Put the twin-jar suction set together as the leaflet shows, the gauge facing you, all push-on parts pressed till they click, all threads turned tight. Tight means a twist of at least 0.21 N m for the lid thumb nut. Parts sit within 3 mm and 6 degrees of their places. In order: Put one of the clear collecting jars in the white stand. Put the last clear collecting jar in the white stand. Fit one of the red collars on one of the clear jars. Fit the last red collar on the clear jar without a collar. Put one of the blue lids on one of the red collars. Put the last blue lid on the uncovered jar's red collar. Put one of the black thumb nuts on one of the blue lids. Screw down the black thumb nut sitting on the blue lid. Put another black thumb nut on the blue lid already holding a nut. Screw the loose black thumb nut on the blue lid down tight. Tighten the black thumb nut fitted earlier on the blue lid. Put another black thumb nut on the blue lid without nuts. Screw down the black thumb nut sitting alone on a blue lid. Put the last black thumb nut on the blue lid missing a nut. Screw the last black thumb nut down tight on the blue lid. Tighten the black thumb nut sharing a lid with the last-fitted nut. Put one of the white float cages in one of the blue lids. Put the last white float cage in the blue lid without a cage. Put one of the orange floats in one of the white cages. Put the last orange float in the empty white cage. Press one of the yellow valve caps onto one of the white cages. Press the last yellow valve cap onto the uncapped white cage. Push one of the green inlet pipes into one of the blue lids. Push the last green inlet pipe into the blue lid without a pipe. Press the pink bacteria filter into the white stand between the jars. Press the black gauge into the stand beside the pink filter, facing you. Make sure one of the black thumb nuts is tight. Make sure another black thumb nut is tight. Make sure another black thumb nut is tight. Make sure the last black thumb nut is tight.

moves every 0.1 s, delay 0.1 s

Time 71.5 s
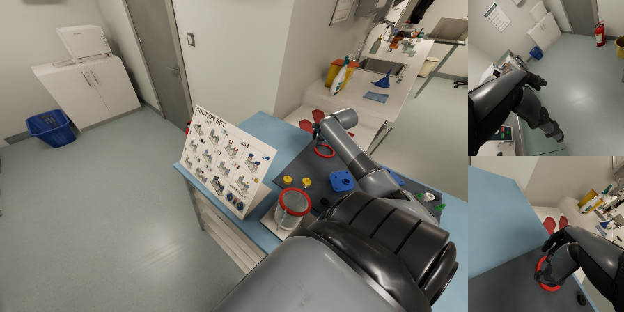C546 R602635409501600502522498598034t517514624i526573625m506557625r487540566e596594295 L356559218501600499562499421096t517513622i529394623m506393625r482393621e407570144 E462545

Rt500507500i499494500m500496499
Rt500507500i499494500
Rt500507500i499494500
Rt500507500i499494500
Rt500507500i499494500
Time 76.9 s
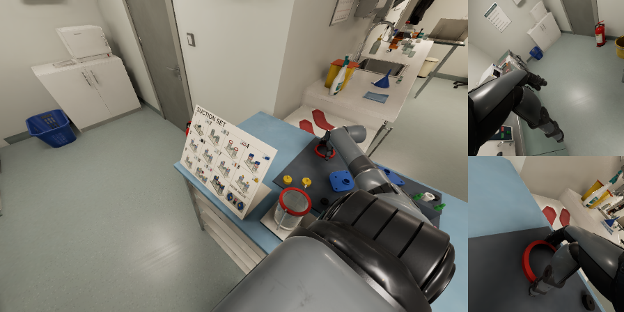C546 R619652411500600503517497598096t517489622i529601625m506603624r487540566e593594301 L356559218501600499562499421096t517513622i529394623m506393625r482393621e407570145 E462545

Ri500499500m500494501
Rt500511503i500497501m500496501
Rt500521503i500493502m500492501r500501498
R500504500t501530504i499488503m500487501r500500497
R500503500t501531503i499488503
R501501501501499500500m500487501r500500497
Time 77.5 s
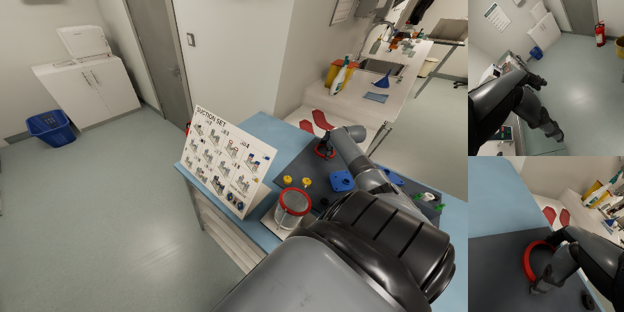C546 R619652411500600503517497598093t516491623i528600625m506601624r487540564e593595301 L356559218501600499562499421096t517513622i529394623m506393625r482393621e407570145 E462545

R499492501501498499500i499487502r500500497
R494479499500496499500m500486500
R482471496500492500500m500485500r500500497
R468470491500488500500
R458472488500486500500
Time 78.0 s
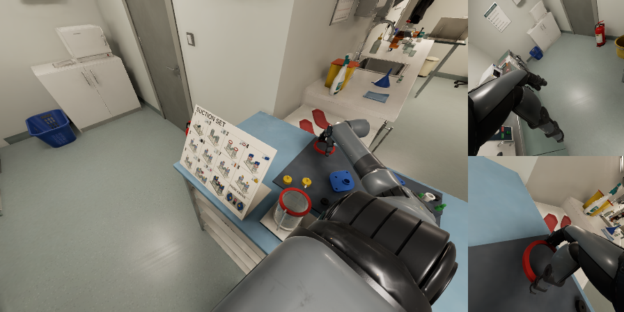C546 R613643410501600504508496600092t516493623i529601625m506602625r487540560e595593297 L356558218500600499562499421096t517513622i529394623m506393625r482393621e407570144 E462545

R454475488500485501500r500501498
R453478488499484501500
R453479488499484501500
R452480488499484500500t502527502r500501499e506493495
R452480487499484500500
